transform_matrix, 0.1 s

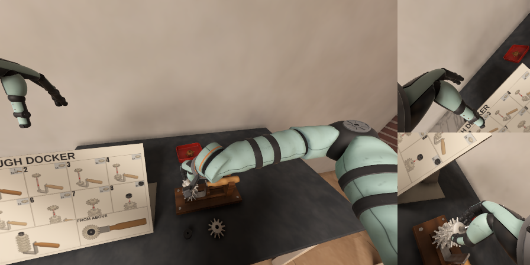R 468 -30 125, 0 0 -100, 89 45 0, 29, tips 13 17 104, 19 57 106, 6 59 106. L 489 275 397, 0 0 -100, -100 0 0, 81, tips 13 10 103, 18 -89 104, 3 -90 105. Base. Camera 185 -12 532, 81 -13 -58, -14 -99 3
right matrix: -0.455 0.891 0.000 0.468 0.891 0.455 0.000 -0.030 0.000 0.000 -1.000 0.125; gripper: 0.029; thumb: 0.013 0.017 0.104; index: 0.019 0.057 0.106; middle: 0.006 0.059 0.106
left matrix: 0.002 -1.000 -0.001 0.489 -1.000 -0.002 -0.003 0.275 0.003 0.001 -1.000 0.397; gripper: 0.081; thumb: 0.013 0.010 0.103; index: 0.018 -0.089 0.104; middle: 0.003 -0.090 0.105
base: 0.000 0.000 0.000

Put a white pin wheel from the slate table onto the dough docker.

right matrix: -0.455 0.891 0.001 0.468 0.891 0.455 0.000 -0.030 0.000 0.001 -1.000 0.124; gripper: 0.032; thumb: 0.013 0.015 0.104; index: 0.019 0.059 0.106; middle: 0.006 0.061 0.106
left matrix: 0.002 -1.000 -0.002 0.489 -1.000 -0.002 -0.002 0.275 0.002 0.002 -1.000 0.397
